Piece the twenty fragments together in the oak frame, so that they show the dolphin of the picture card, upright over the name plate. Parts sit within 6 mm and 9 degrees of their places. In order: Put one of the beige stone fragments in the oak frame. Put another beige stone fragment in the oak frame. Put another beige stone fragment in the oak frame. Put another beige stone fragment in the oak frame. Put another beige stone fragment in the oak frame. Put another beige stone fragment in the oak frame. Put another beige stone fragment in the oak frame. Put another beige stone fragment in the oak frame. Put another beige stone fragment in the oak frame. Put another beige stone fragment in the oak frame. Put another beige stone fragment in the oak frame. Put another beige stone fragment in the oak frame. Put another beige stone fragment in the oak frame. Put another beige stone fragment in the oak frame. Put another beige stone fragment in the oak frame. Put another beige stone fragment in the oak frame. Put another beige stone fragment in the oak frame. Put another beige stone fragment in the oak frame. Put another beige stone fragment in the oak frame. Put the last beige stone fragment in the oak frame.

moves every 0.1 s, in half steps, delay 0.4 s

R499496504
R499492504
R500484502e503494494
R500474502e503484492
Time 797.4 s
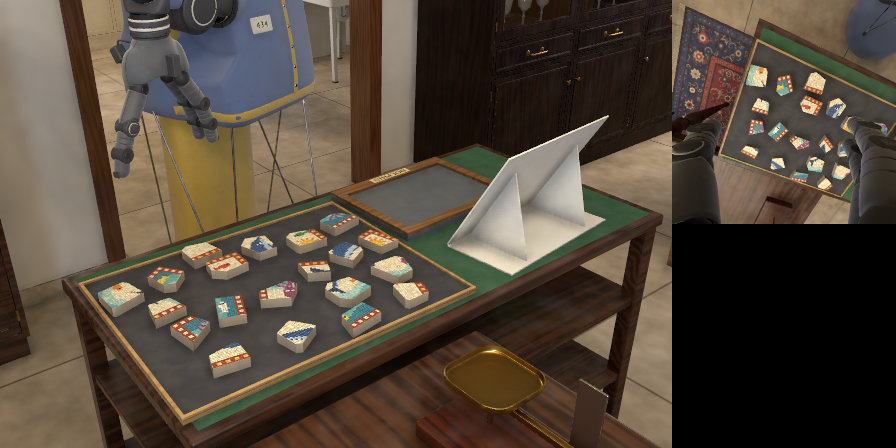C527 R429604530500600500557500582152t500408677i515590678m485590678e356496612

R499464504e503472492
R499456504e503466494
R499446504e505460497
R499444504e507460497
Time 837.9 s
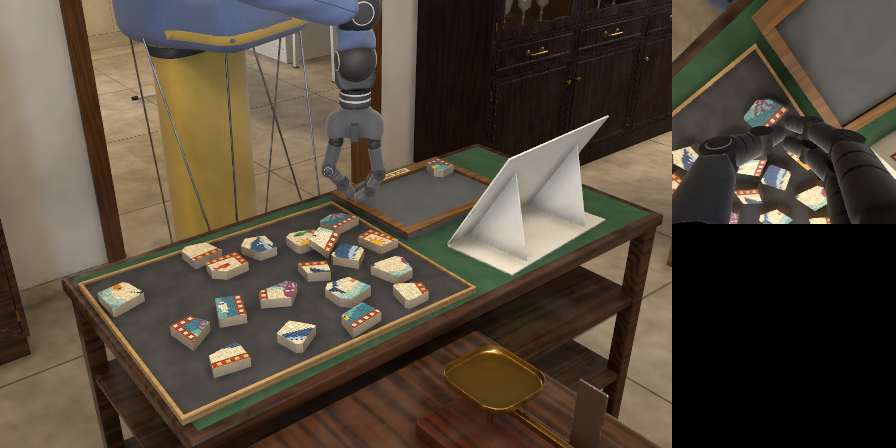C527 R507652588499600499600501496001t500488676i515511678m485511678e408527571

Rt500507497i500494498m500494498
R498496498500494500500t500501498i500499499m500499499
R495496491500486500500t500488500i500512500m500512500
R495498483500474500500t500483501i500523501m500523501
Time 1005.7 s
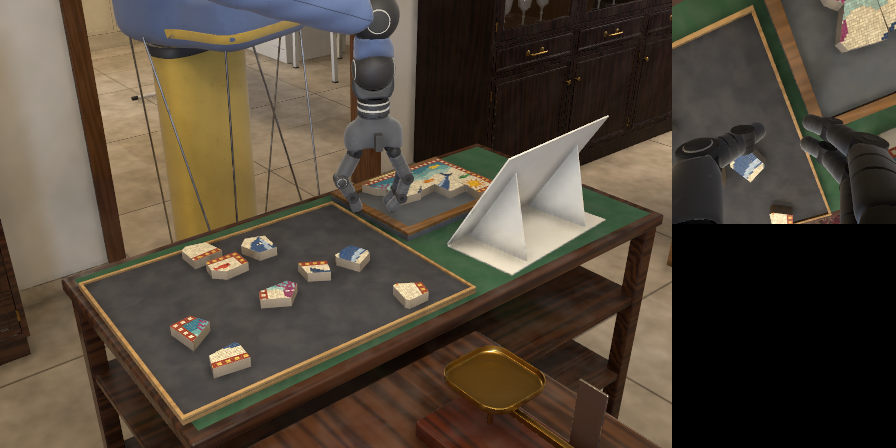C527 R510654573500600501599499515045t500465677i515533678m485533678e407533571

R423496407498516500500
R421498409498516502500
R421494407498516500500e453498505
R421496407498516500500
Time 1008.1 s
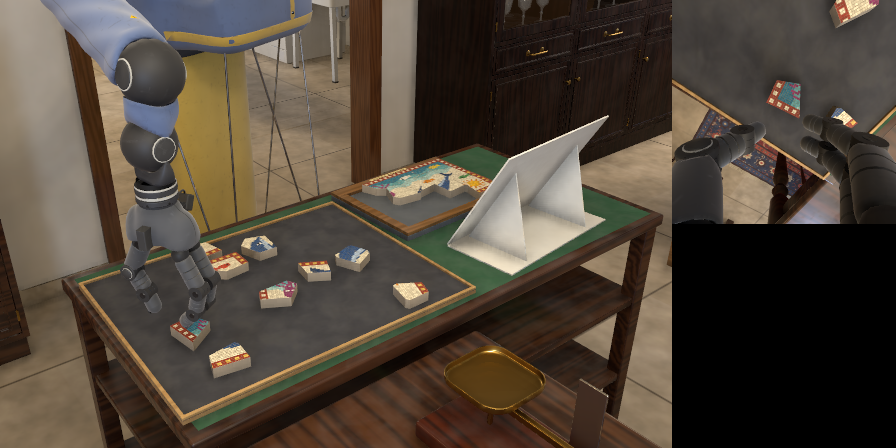C527 R434653487500600500593500463045t500465677i515533678m485533678e376533575

R510524530t500499500i500501500m500500501
R507524523
R502520514t500497501m500502501
R499516508
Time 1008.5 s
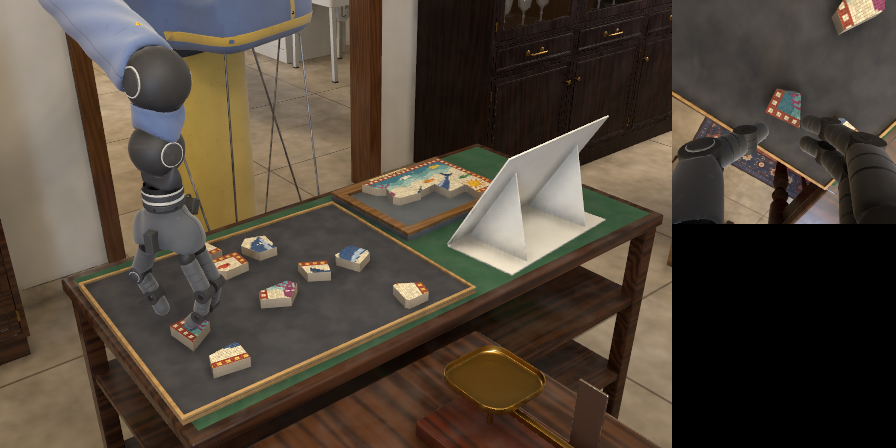C527 R436657492500600500593500463039t500469676i515530678m485531678e374535575

R499510504
R500504502
hold
hold
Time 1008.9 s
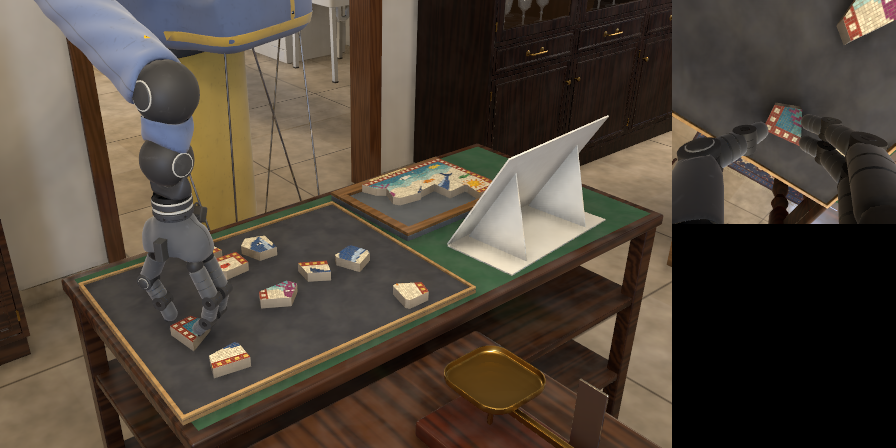C527 R437663495500600500593501463041t500468676i515531678m485531678e374537575

R499496504t500504500i500497500m500499499
Ri500496500
Rt500504500i500496500m500499500
Rt500504500i500496500m500501500
Rt500504500i500496500
Rt500505500i500496500
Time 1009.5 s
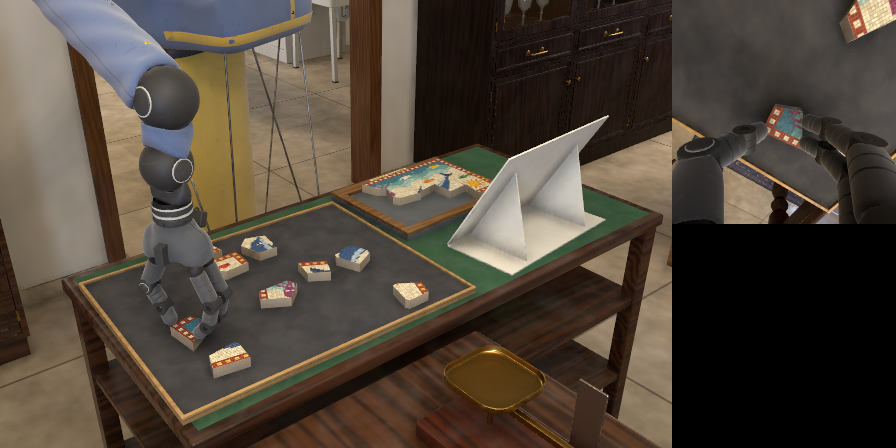C527 R437664495500600500593500463038t500469676i515530678m485531678e374537575

Rt500499500i500495500
Rt500499500
Rt500503499i500499499m500499500
Rt500508498i500496498m500496499
Rt500513496i500493497m500492498
Rt500513496i500491498m500492498
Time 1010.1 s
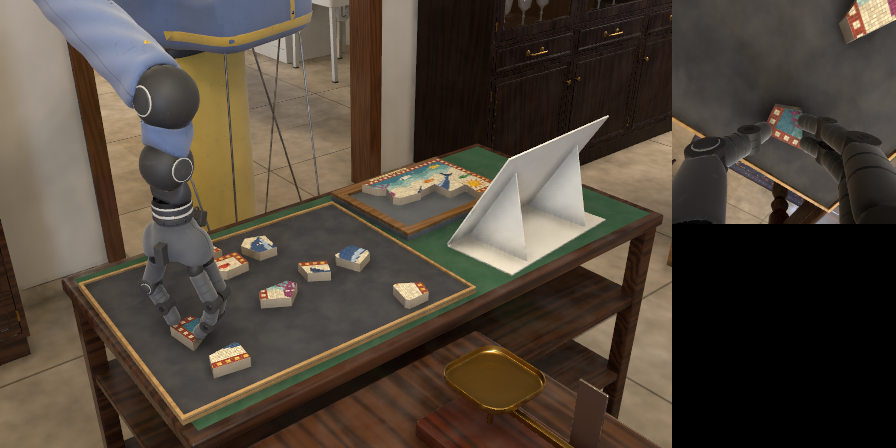C527 R437663495500600500593500463034t500472677i515525678m485532678e374537575

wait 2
R501484504
R501468506
R506454515
R512448528
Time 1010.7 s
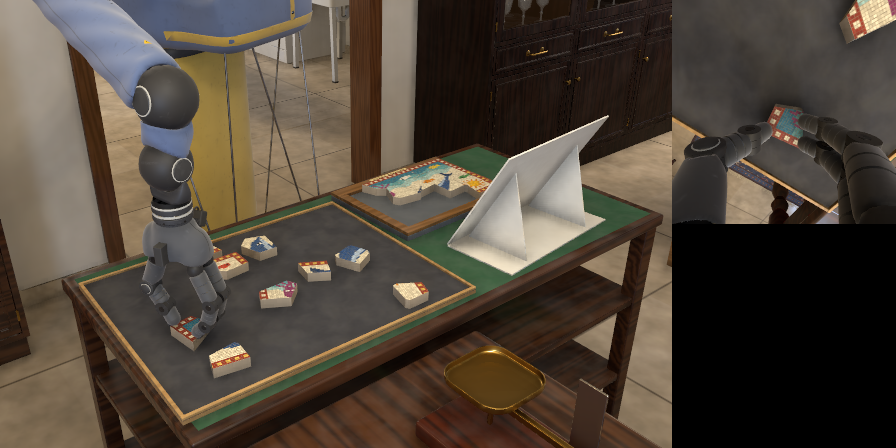C527 R437663495500600500593500463032t500474677i515527678m485529677e374537575

R523454546
R535468564500502500500e492488501
R546484584
R554492597500502500500
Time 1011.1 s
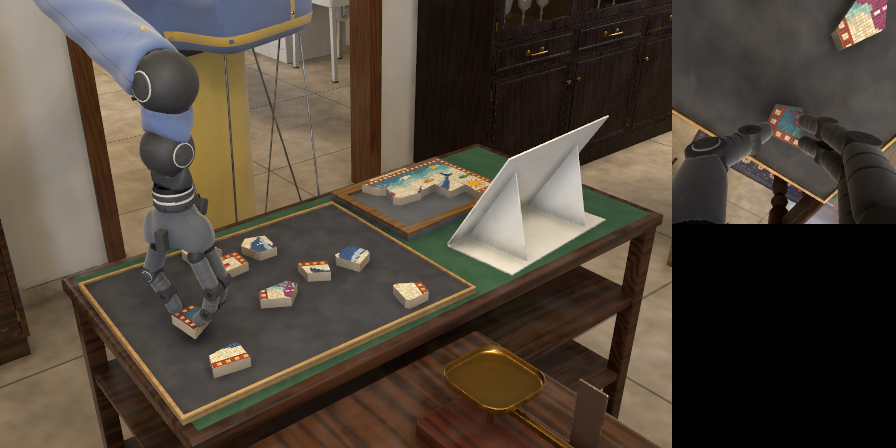C527 R438656498500600500593500463032t500474677i515527679m485530677e370535576

R557498606502502500500
R557496606502504500500
R557496606e512498498
R557496606502502498500
